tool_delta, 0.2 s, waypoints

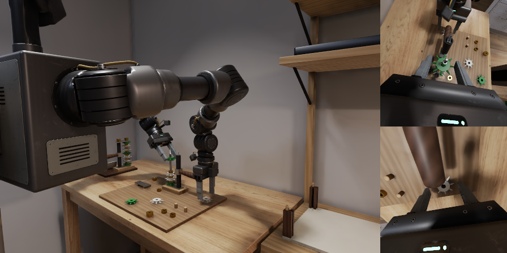R 59 373 939, 0 100 0, 65 0 76, 67. L -94 254 1083, 52 70 -48, -68 0 -74, 55. Base. Camera 418, 0 11 99, 100 2 0

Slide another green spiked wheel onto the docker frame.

R501499499500500500500 L472500528501500499492 B500500500
